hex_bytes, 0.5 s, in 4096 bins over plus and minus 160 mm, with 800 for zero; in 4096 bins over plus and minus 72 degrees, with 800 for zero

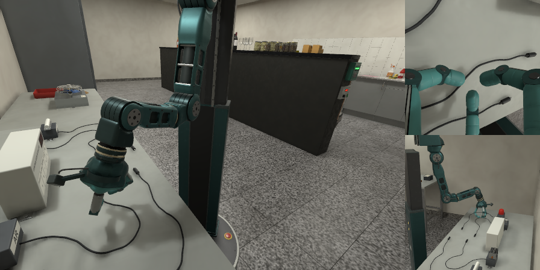R -248 360 394, -37 88 29, -6 -34 94, 23, tips 0 -20 136, 17 10 137, -17 10 137. Base. Camera 421, 2 41 91, 100 -5 0

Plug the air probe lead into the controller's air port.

ABDC30AFF7407E7A33D6C800800800800800800800800800800800800
